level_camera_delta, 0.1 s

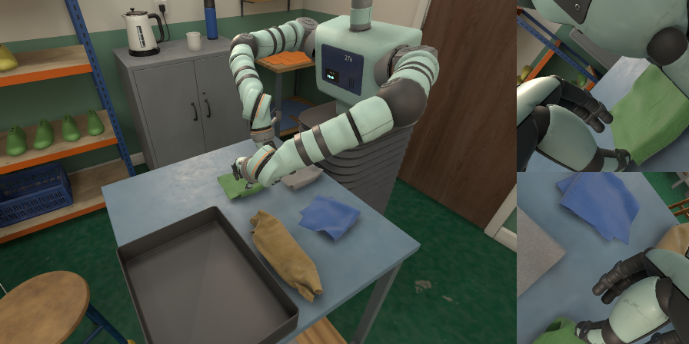R 30 512 664, -14 97 22, 51 26 -82, 30, tips 13 18 105, 18 61 105, 4 61 105. L -46 511 632, -14 96 23, 50 26 -82, 30, tips 13 -18 104, 17 -61 105, 4 -60 105. Base. Camera 576, -1 60 80, 100 1 0

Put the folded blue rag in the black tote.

R496498505497500499508t500494500i500506500m500505500 L503498498500498500495t500496499i500502499m500502499 B500500500
